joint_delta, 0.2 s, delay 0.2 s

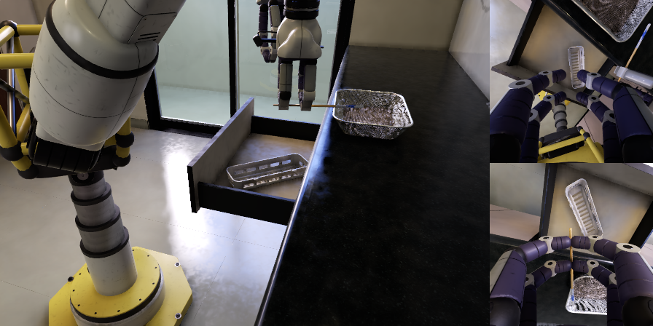R joints -24 145 43 107 -43 76 160, 600 -294 295, 2 4 -100, 41 91 5, 0, tips 29 -12 210, 29 10 210, -29 11 211, -29 -12 211. L joints 132 9 -102 74 -44 86 -33, 657 -79 390, -3 -22 -97, -12 -97 23, 24, tips 29 25 235, 29 -24 234, -29 -24 234, -29 24 234. Torso joints 345. Camera 151 -1077 643, 31 80 -51, 93 -36 0

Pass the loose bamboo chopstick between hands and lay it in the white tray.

R444510607520494497434501t500503498i500494497m500493496r500507496 L466484497475497417544501t500501500i500500500m500500500r500501500
